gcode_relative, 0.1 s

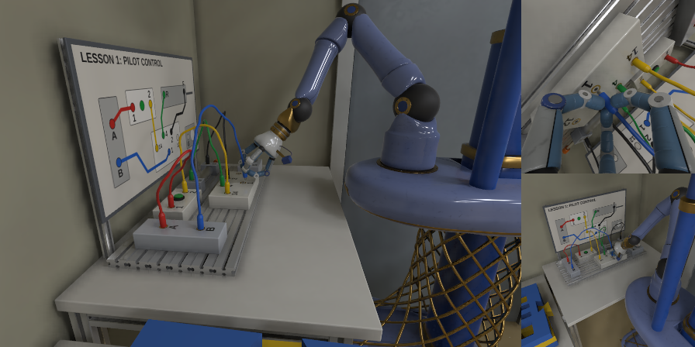R 531 17 96, 65 23 -73, 68 26 69, 11, tips 0 -14 130, 13 5 132, -12 4 132. Base. Camera 375 848 378, 12 -94 -32, -99 -12 -1

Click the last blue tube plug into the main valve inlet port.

G91 G1 X-0.2 Y-0.2 Z-0.4 A0.0 B0.0 C0.0 S0.5
M100 (middle) 1.0 0.2 0.0
